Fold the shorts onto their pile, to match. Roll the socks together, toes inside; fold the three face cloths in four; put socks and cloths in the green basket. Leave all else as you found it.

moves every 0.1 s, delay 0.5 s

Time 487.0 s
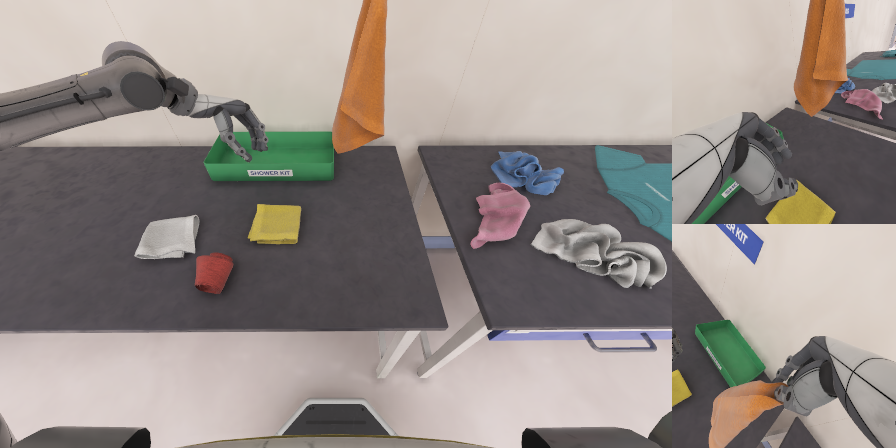C549 R519516395501600500461500592000t519549632i527563637m505557635r488552632e581481300 L451586373538591483452503412029t515472635i524427636m506426635r489425631e363547292 E500549

R503499500500491501500t504533480e497507507 L512505496499489485500
R503500500500491500500t504533480 L513506496499489484500
R502498500500492500500t504533480 L513506496499489484500
R501499500500491500500t504533480 L514506496499489485500
R502500501500491500500t504533480 L515507496499488485500
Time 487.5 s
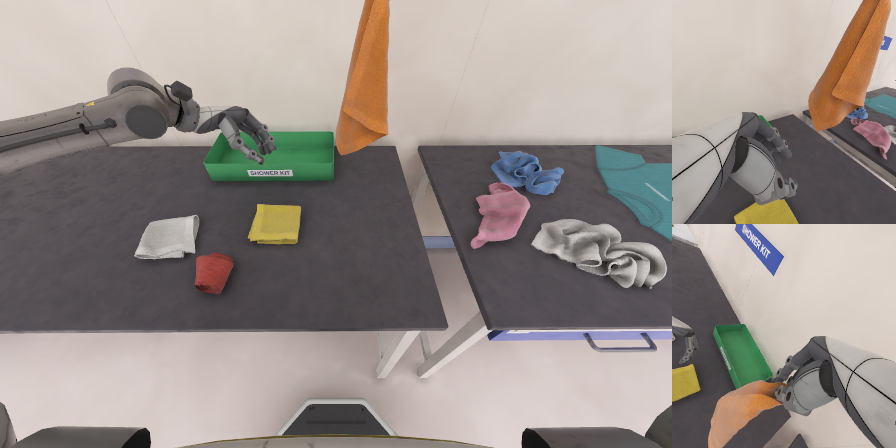C549 R519516395501600500446500584000t519549632i527563637m505557635r488552632e582485303 L457586373562577485473503404029t515472635i524427636m506426635r489425631e360551288 E500549

R502500501500491500500t504533480 L516508496498488484500
R503499501500492500500t504533480 L515508497499489485500
R503499500500493500500t504533480 L514507497499490486500e522562492
R502499500500494500500t504533480 L512506497499491488500e522553492
R501499499500495500500t504533480 L510505498500493491500
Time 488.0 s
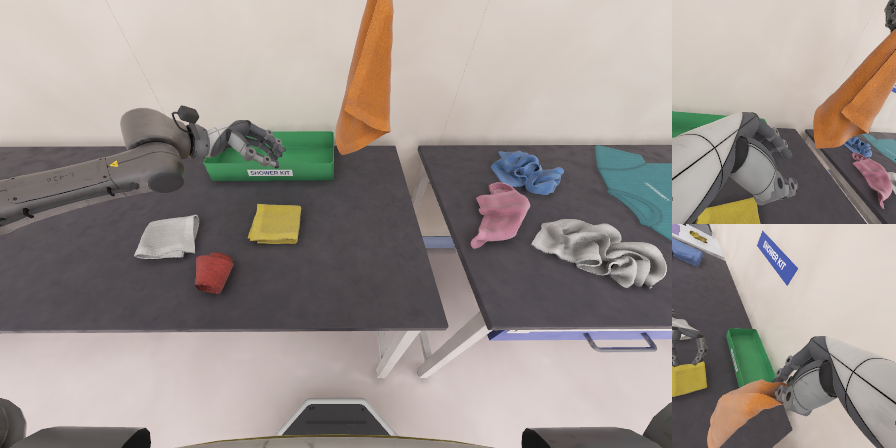C549 R520516396500600500433500574000t519549632i527563637m505557635r488552632e582488305 L464589372582557498494505400029t515472635i524427636m506426635r489425631e358566284 E500549

R501499499500497500500t504533480 L506503498500495495500
Rt504533480 L503501499
Rt504533480 L502499499500500499500
Rt504533480 L501499499
Rt504533480
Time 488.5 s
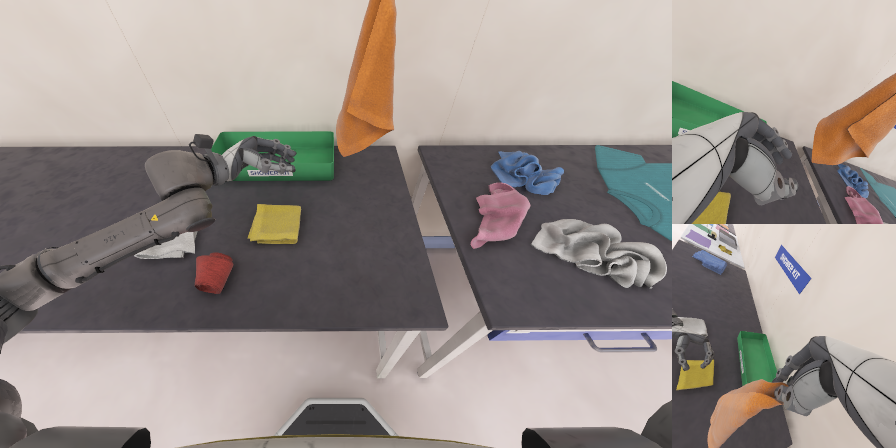C549 R520516397500600500423500564000t519550632i527563637m505557635r488552632e580491309 L471592371593536513513501401029t515472635i524427636m506426635r489425631e366598279 E500549

Rt504533480
Rt504533480
Rt504533480
Rt504533480
Rt504533480
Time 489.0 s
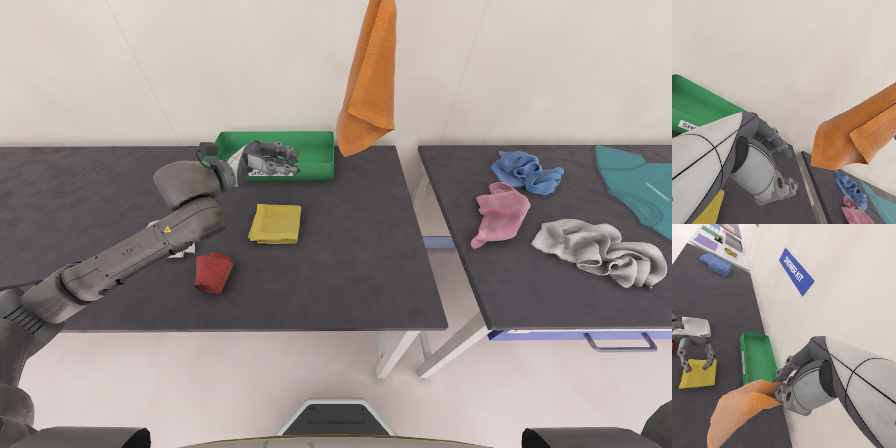C549 R520516398500600500422500562000t519550632i527563637m505557635r488552632e580492309 L472592371594531517517501402029t515472635i524427636m506426635r489425631e370604278 E500549

Rt504533480
Rt504533480
Rt504533480
Rt504533480 L502499499
Rt504533480
Rt504533480
Rt504533480
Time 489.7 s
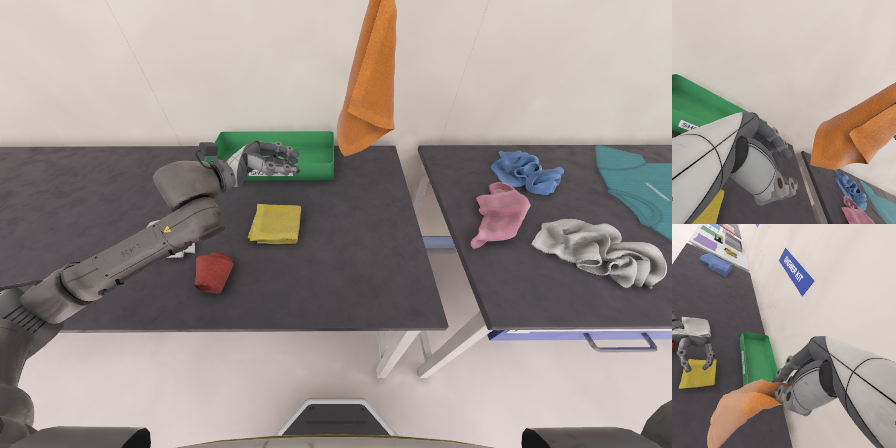C549 R520516398500600500422500562000t519550632i527563637m505557635r488552632e580492309 L472592371594531517517501402029t515472635i524427636m506426635r489425631e370604278 E500549

Rt504533480
Rt504533480 L501499499
Rt504533480 L504500505500500499500t499504500i500496500m500497500r500497500
Rt504533480 L509502513501501497500t499507500i500493500m500493500r500493500
Rt504533480 L515503521501503495500
Rt504533480 L520504525501503493500
Rt504533480 L523504524500503493500
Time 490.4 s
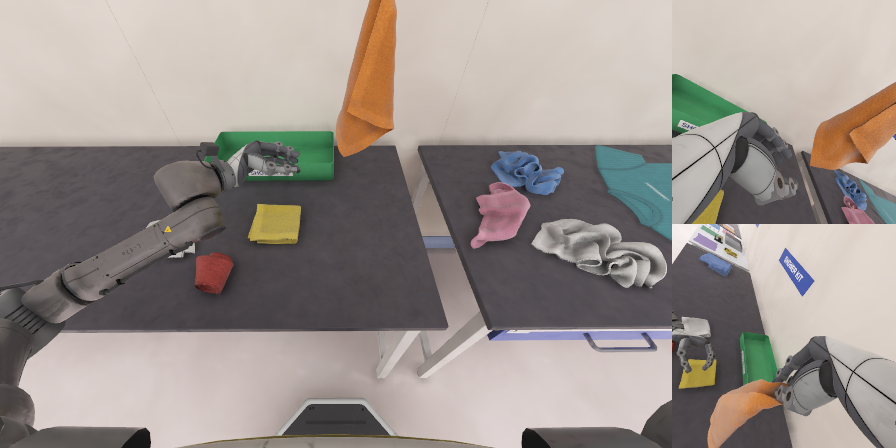C549 R520516398500600500422500562000t519550632i527563637m505557635r488552632e580492309 L473592371594531517517501402029t515472635i524427636m506426635r489425631e370605278 E500549

Rt504533480 L524504521501503493500
Rt504533480 L525503517501503493500
Rt504533480 L526504513501503493500
Rt504533480 L528503509501502494500
Rt504533480 L528503505500501496500
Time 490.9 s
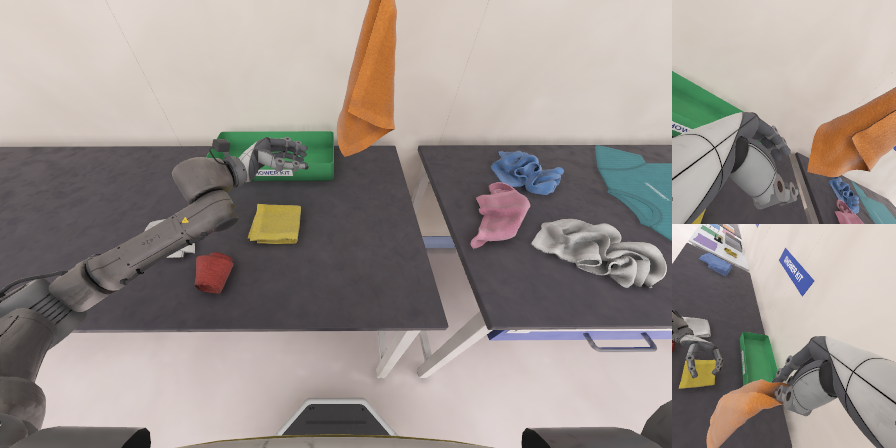C549 R520516398500600500422500562000t519550632i527563637m505557635r488552632e580492309 L478594379596524514514500401042t514478635i525420636m507419635r489419631e376607284 E500549

Rt504533480 L527502503
R501499498t504533480 L526502501
Rt504533480 L522501500
Rt504533480 L517500499
Rt504533480 L510500499e508500505
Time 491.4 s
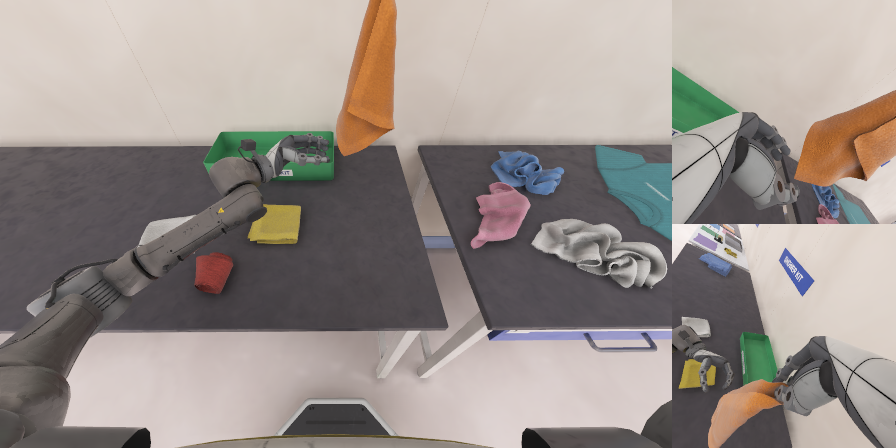C549 R520516398500600500422500562000t519550632i527563637m505557635r488552632e580491309 L491596388599512508508500400043t514479635i525420636m507419635r489418631e389612292 E500549

Rt504533480 Le502497503
Rt504533480
Rt504533480
Rt504533480
Rt504533480
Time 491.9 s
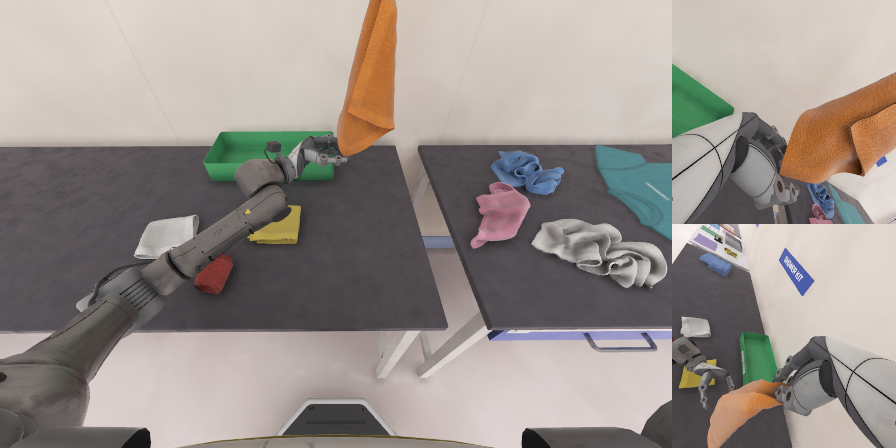C549 R520516398500600500422500562000t519550632i527563637m505557635r488552632e580491309 L503597389599511508508500400043t514479635i525420636m507419635r489418631e400618295 E500549

Rt504533480 Lt501496500i500502500m500501500r500501500
Rt504533480 Lt501493500i500505500m500504500r500504500
Rt504533480 Lt501493500i500505500m500505500r500505500
Rt504533480 Lt501494500i500506500m500505500r500505500
Rt504533480 Lt501495500i500506500m500505500r500505500
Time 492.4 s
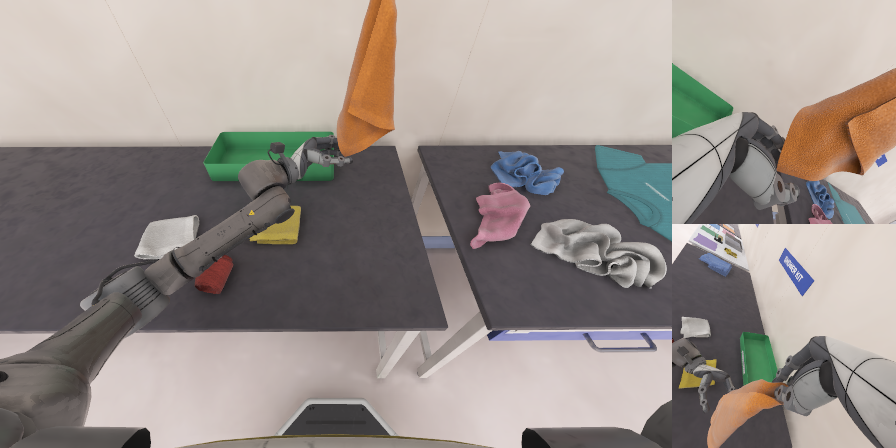C549 R520516398500600500422500562000t519550632i527563637m505557635r488552632e580492309 L504597389599511508508500400043t514479635i525420636m507419635r489418631e401617295 E500549

Rt504533480 Lt501495500i500506500m500505500r500505500
Rt504533480 Lt501496500i500506500m500505500r500504500
Rt504533480 Lt501495500i500506500m500505500r500504500
Rt504533480 Lt501495500i500506500m500505500r500504500
Rt504533480 Lt501495500i500506500m500505500r500504500
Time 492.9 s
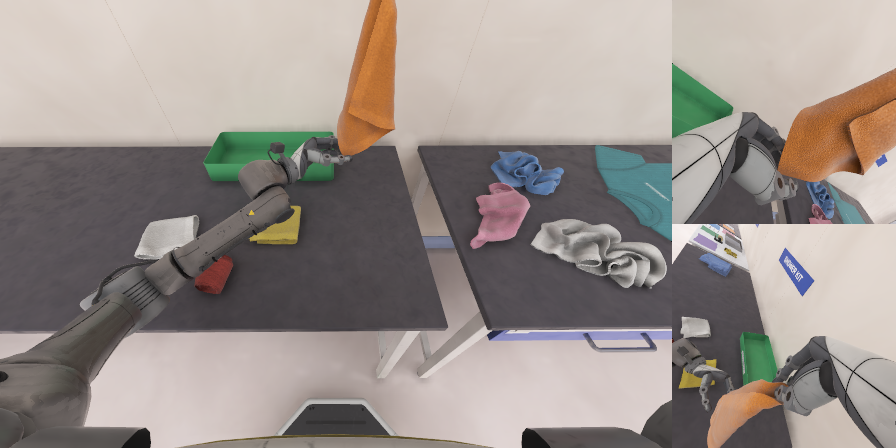C549 R520516398500600500422500562000t519550632i527563637m505557635r488552632e580492309 L504597389599511508508500400031t515471635i524425636m506424635r489423631e401617295 E500549

Rt504533480 Lt501495500i500506500m500505500r500504500
Rt504533480 Lt501495500i500506500m500505500r500504500
Rt504533480 Lt501496500i500506500m500505500r500504500
Rt504533480 Lt501495500i500507500m500505500r500505500
Rt504533480 Lt501495500i500507499m500505500r500505500
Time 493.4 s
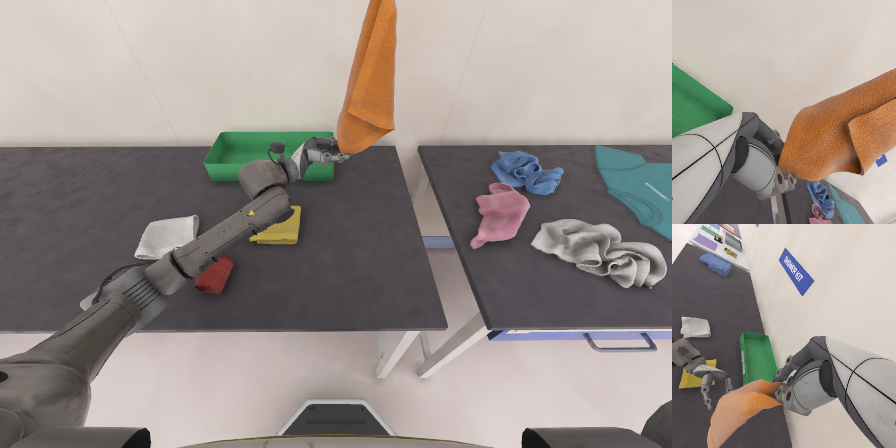C549 R520516398500600500422500562000t519550632i527563637m505557635r488552632e580492309 L504597389599511508508500400015t516464635i525434636m506432635r489430631e401617295 E500549

Rt504533480 Lt501494500i500507499m500505500r500505500
Rt504533480 Lt501497499m500506500r500505500
Rt504533480 Li499504499m500507499r500505500
Rt504533480 Li499503499m500508498r500505500
Rt504533480 Lt503480494i497508497m500505497r500506500
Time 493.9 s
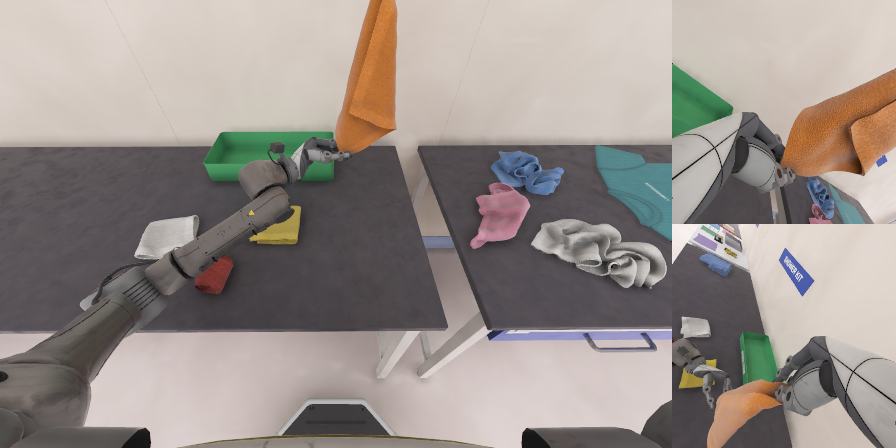C549 R520516398500600500422500562000t519550632i527563637m505557635r488552632e580492309 L504597389599511508508500400002t517459635i525442636m506438635r489435631e401617295 E500549

Rt504533480 Lt505464485i495517492m499507495
Rt504533480 Lt507451474i493524487m498512492
Rt504533480 Lt507452474i493525487
Rt504533480 Lt507454474
Rt504533480 Lt506456474
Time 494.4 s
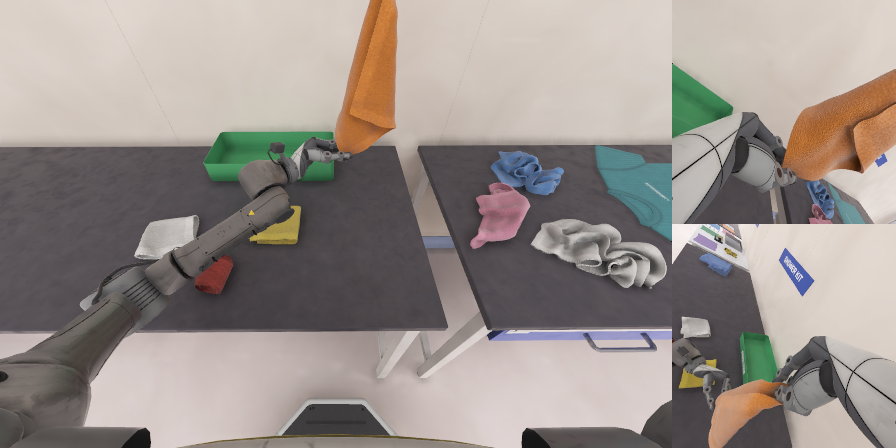C549 R520516398500600500422500562000t519550632i527563637m505557635r488552632e580492309 L504597389599511508508500400001t516462636i526444636m507445636r489444631e401617295 E500549

Rt504533480 Lt506457475m504511494
Rt504533480 Lt506457475
Rt504533480 Lt506457475
R501499498t504533480 L497497499500501501500t506457475
R504500498t504533480 L489491500500501506500t506457475
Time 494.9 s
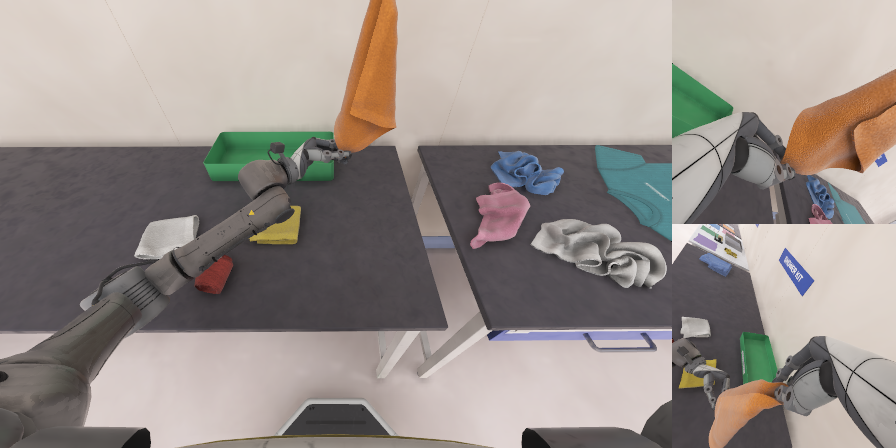C549 R520516398500600500422500562000t519550632i527563637m505557635r488552632e580492309 L504597389599511508508500400000t518455635i526443636m502445635r489450630e401617295 E500549

R508502498500502500500t504533480 L480485500500500511500t506457475
R511504498500503500500t504533480 L473479500499500515500t506457475
R512506497500503500500t504533480 L470475501499501518500t506457475
R513507498500504501500t504533480 L470473502499502519500t506457475
R512509498500504501500t504533480 L471473502499501519500t506457475
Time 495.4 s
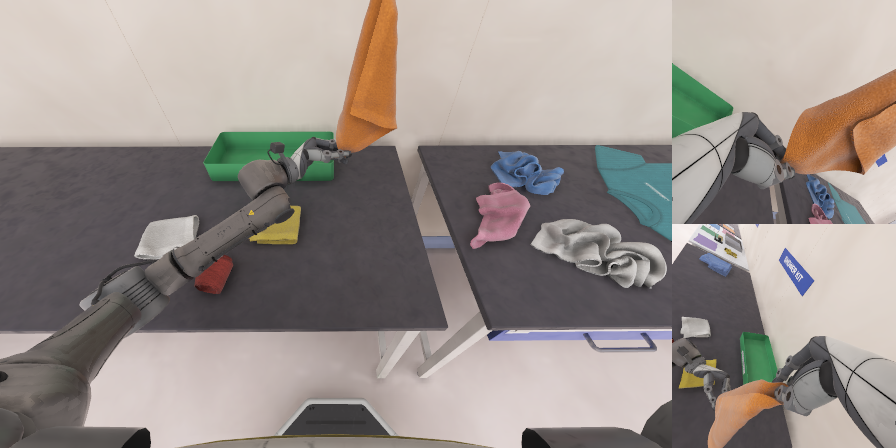C549 R521516398500600500422500562000t519550632i527563637m505557635r488552632e580492309 L504597389599511507507500400000t518455635i526443636m506445635r489449631e400617296 E500549

R511509498500504500500t504533480 L473473502499501519500t506457475
R511511498500503500500t504533480e506502499 L475472501499501520500t506457475
R511511499500504500500t504533480 L476471501499501520500t506457475
R510513498500504500500t504533480 L479471501499502519500t506457475
R510515498500504500500t504533480 L480471502499502519500t506457475
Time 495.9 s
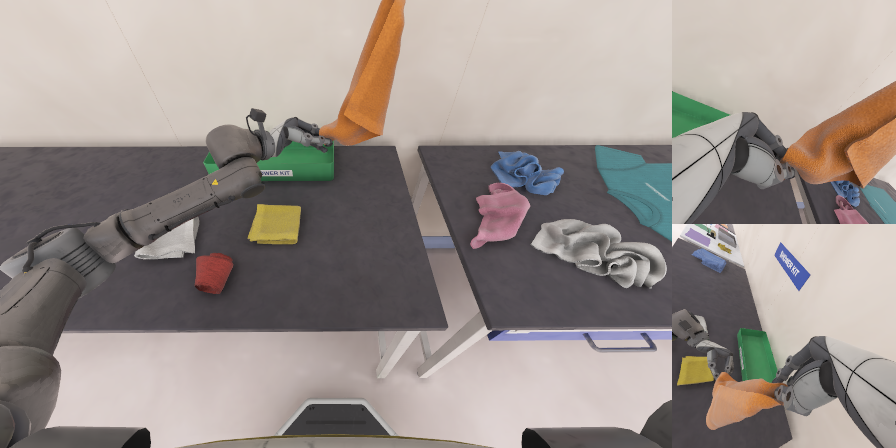C549 R526519398500600500425500566000t519550632i527563637m505557635r488552632e586492308 L490588390593536506506501400000t518455635i526443636m506445635r489449631e383592302 E500549

R511518499500504500500t504533480 L481471503500502519500t506457475
R510520498500504500500t504533480 L483471502500502520500t506457475
R509522498500504500500t504533480 L484470502500502520500t506457475e511458506
R507523498500504500500t504533480e507505500 L486470502500502519500t506457475e514462507
R506524499500504500500t504533480e505504501 L487470502500501519500t506457475
